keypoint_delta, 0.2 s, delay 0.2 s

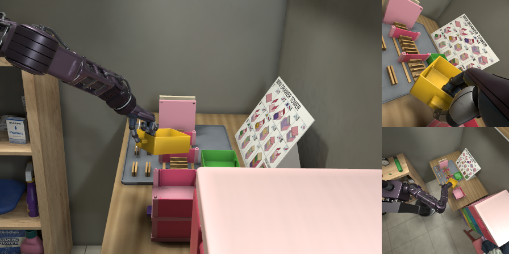R -114 540 1085, 4 100 -4, 84 -2 54, 17, tips 12 24 104, 20 54 105, 5 53 105, -8 36 47, -19 35 43. Base. Camera 1525, 2 42 91, 100 -5 0

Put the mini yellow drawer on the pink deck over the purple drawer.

R509503373530499554511493521t501512497i499493498m500493497r500499501l500500500 B500500500
